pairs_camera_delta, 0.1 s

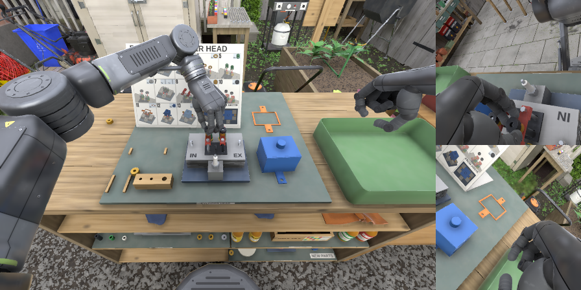R 325 -50 384, 1 68 73, -26 -70 66, 9, tips 17 29 107, 18 64 108, 6 44 74, -10 40 66, -21 39 59. L -29 -50 521, 1 71 71, -67 -52 53, 13, tips 16 -31 124, 25 -60 125, 6 -60 124, -10 -43 56, -22 -42 51. Base. Head 0 45. Camera 495, 0 -68 -73

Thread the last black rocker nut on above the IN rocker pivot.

R: position x=+0 y=+0 z=+0 grip=-1 thumb thumb_x=+0 thumb_y=+0 thumb_z=+0 index index_x=+0 index_y=+0 index_z=+0 middle middle_x=+0 middle_y=+0 middle_z=+0 ring ring_x=+0 ring_y=+0 ring_z=+0 little little_x=+0 little_y=+0 little_z=+0 | L: position x=+0 y=+0 z=+1 rotation rx=+0.6 ry=+15.2 rz=+17.2 grip=-13 thumb thumb_x=+0 thumb_y=-15 thumb_z=-5 index index_x=-2 index_y=+7 index_z=-2 middle middle_x=+0 middle_y=+5 middle_z=-2 ring ring_x=+0 ring_y=+0 ring_z=+0 little little_x=+0 little_y=+0 little_z=+0 | base forward=+0 left=+0 turn_left=+0.0
